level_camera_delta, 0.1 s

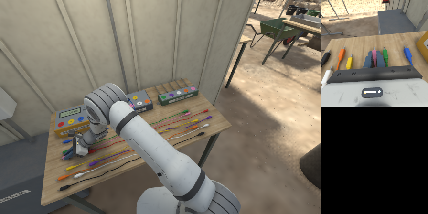R -488 717 335, -80 49 -35, -40 0 92, 12. Base. Camera 732, 0 72 69, 100 0 0

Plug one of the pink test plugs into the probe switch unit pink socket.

R500497500501500499488 B500500500
